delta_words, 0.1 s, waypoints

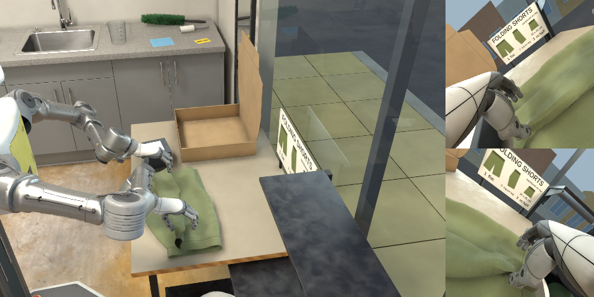R -146 1077 1093, 25 97 2, 96 -25 8, 59, tips 12 13 134, 25 89 135, 7 89 135, -11 89 131. L -262 1075 1394, 25 97 5, -95 26 -17, 60, tips 12 -13 134, 24 -89 135, 7 -89 136, -11 -89 132. Base. Camera 1139, 0 57 82, 100 0 0

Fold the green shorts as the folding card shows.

R right 2 up 2 ccw 1 tipleft 2 open 1t500500500i500500500m500500500r500500500 L right 2 up 2 tipleft 2 open 1t500500500i500500500m500500500r500500500 B500500500
